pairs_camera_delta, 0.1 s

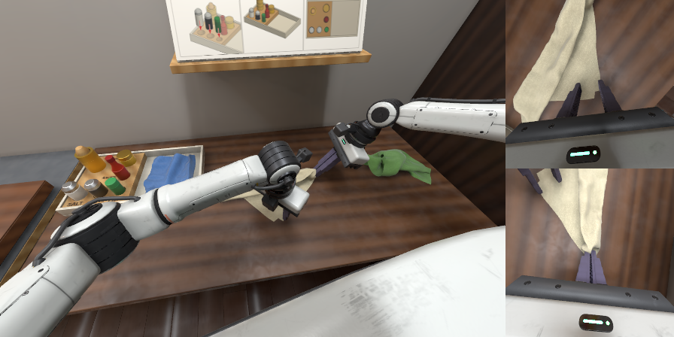R 216 12 622, -36 55 75, -12 -83 55, 2. L 76 123 540, 12 52 85, 79 47 -40, 42. Base. Head -19 49. Camera 1302, 0 -66 -75

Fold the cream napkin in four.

R: position x=+0 y=+0 z=+0 grip=-2 | L: position x=+1 y=+3 z=+3 grip=-6 | base forward=+0 left=+0 turn_left=+0.0 | head pan=+0.1 tilt=+0.0
